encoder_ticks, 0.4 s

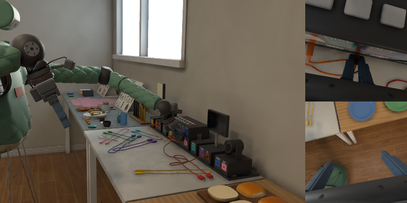R joints 103 116 -79 144 -83 83 -162, 395 -525 352, 41 8 -91, 20 -98 0, 110. L joints 86 38 -104 91 58 -65 76, 927 196 55, 45 9 -89, 20 -98 0, 11. Torso joints 634. Base. Camera 498 -1392 549, 17 97 -17, 99 -17 2
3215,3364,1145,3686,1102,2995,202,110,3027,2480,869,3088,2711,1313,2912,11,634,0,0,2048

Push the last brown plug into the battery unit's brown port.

3215,3364,1144,3685,1102,2995,201,110,3027,2481,873,3093,2716,1309,2920,26,634,0,0,2049
